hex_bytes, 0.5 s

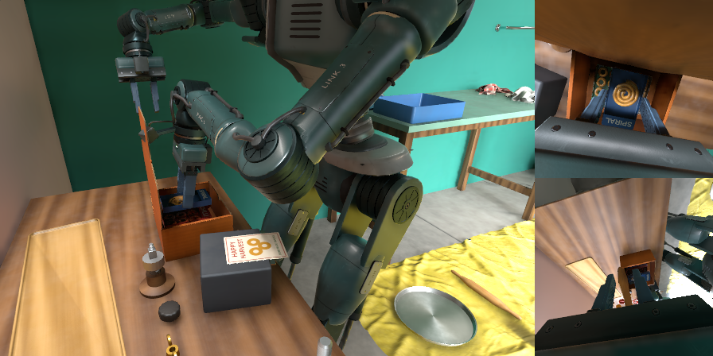R -298 178 840, 16 91 -37, 92 0 39, 31. L -175 323 644, -16 98 -7, -39 1 92, 57. Base. Camera 413, 0 40 92, 100 0 0

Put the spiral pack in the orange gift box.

800800800800800800B7F7E580B9298008008006B4800800800
